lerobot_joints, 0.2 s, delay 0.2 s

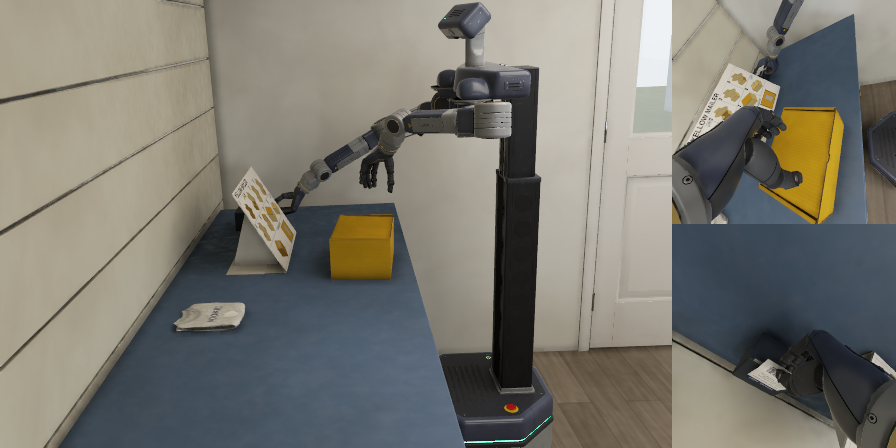R joints 34 67 -104 45 -132 21 43, 754 -309 84, 100 -1 -9, -9 0 -100, 0, tips 16 45 122, 20 54 124, 4 55 124, -12 52 121, -28 54 109. L joints 86 97 -90 126 108 -50 -20, 354 198 263, 0 0 -100, -57 82 0, 70, tips 15 -4 124, 21 -90 125, 4 -90 125, -13 -90 122, -28 -91 109. Torso joints 636. Base. Camera 455 2149 728, 2 -96 -29, -100 -1 -4
{"right_j1.pos": 34.4, "right_j2.pos": 67.4, "right_j3.pos": -104.4, "right_j4.pos": 45.2, "right_j5.pos": -131.6, "right_j6.pos": 20.8, "right_j7.pos": 43.3, "right_grip.pos": 0, "right_thumb_x.pos": 15.8, "right_thumb_y.pos": 44.6, "right_thumb_z.pos": 121.9, "right_index_x.pos": 19.6, "right_index_y.pos": 54.2, "right_index_z.pos": 124.5, "right_middle_x.pos": 4.5, "right_middle_y.pos": 54.9, "right_middle_z.pos": 124.0, "right_ring_x.pos": -12.0, "right_ring_y.pos": 52.1, "right_ring_z.pos": 121.4, "right_little_x.pos": -27.9, "right_little_y.pos": 53.5, "right_little_z.pos": 109.1, "left_j1.pos": 85.6, "left_j2.pos": 97.3, "left_j3.pos": -89.9, "left_j4.pos": 125.9, "left_j5.pos": 108.0, "left_j6.pos": -50.4, "left_j7.pos": -19.9, "left_grip.pos": 73, "left_thumb_x.pos": 14.9, "left_thumb_y.pos": -4.4, "left_thumb_z.pos": 124.4, "left_index_x.pos": 21.0, "left_index_y.pos": -89.6, "left_index_z.pos": 125.5, "left_middle_x.pos": 4.0, "left_middle_y.pos": -89.6, "left_middle_z.pos": 125.4, "left_ring_x.pos": -12.8, "left_ring_y.pos": -90.3, "left_ring_z.pos": 121.8, "left_little_x.pos": -27.8, "left_little_y.pos": -91.2, "left_little_z.pos": 108.5, "t1.pos": 636.5, "forward.pos": 0.0, "left.pos": 0.0, "turn_left.pos": 0.0}

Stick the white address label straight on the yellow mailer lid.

{"right_j1.pos": 36.8, "right_j2.pos": 68.5, "right_j3.pos": -105.3, "right_j4.pos": 49.6, "right_j5.pos": -134.4, "right_j6.pos": 22.4, "right_j7.pos": 46.7, "right_grip.pos": 0, "right_thumb_x.pos": 17.8, "right_thumb_y.pos": 64.6, "right_thumb_z.pos": 112.9, "right_index_x.pos": 19.6, "right_index_y.pos": 40.2, "right_index_z.pos": 118.5, "right_middle_x.pos": 4.5, "right_middle_y.pos": 47.9, "right_middle_z.pos": 121.0, "right_ring_x.pos": -12.0, "right_ring_y.pos": 51.9, "right_ring_z.pos": 121.4, "right_little_x.pos": -27.8, "right_little_y.pos": 53.5, "right_little_z.pos": 109.1, "left_j1.pos": 85.5, "left_j2.pos": 97.3, "left_j3.pos": -90.0, "left_j4.pos": 125.8, "left_j5.pos": 107.9, "left_j6.pos": -50.3, "left_j7.pos": -19.9, "left_grip.pos": 73, "left_thumb_x.pos": 14.9, "left_thumb_y.pos": -3.8, "left_thumb_z.pos": 124.3, "left_index_x.pos": 21.0, "left_index_y.pos": -90.3, "left_index_z.pos": 125.5, "left_middle_x.pos": 4.0, "left_middle_y.pos": -89.4, "left_middle_z.pos": 125.4, "left_ring_x.pos": -12.8, "left_ring_y.pos": -90.5, "left_ring_z.pos": 121.8, "left_little_x.pos": -27.6, "left_little_y.pos": -91.3, "left_little_z.pos": 108.8, "t1.pos": 636.9, "forward.pos": -0.2, "left.pos": 0.2, "turn_left.pos": 0.0}
